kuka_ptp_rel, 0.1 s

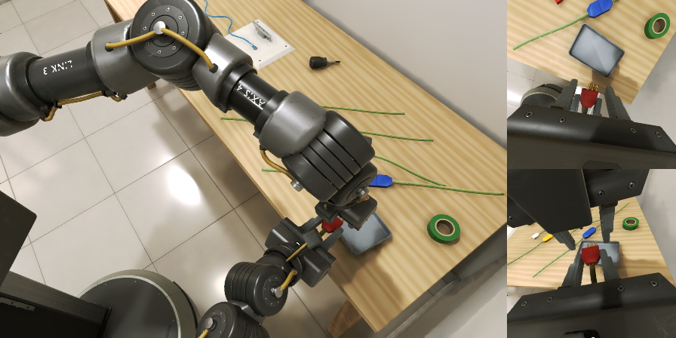R joints 56 -15 -53 57 -29 -31 -136, 655 262 139, 50 73 -47, 82 -57 0, 31. L joints 105 17 -122 62 -75 15 9, 674 288 157, 11 16 -98, 82 -57 0, 51. Torso joints 713. Camera 615 -1 782, -16 49 -85, 98 18 -9

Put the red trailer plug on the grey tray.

R: GRIP(0.0)
L: PTP_REL {A1 -0.21, A2 0.05, A3 0.18, A4 0.45, A5 0.10, A6 -0.36, A7 0.44}
